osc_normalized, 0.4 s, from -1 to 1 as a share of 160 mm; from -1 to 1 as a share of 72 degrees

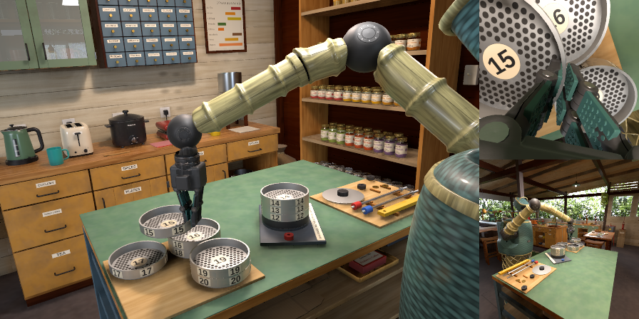R 675 260 132, 0 1 -100, -70 -71 -1, 6. Camera -139 583 529, 83 -49 -27, -52 -85 -6

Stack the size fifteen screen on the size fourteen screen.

[-0.065, -0.559, 0.116, 0.001, -0.002, 0.000, 1.00]
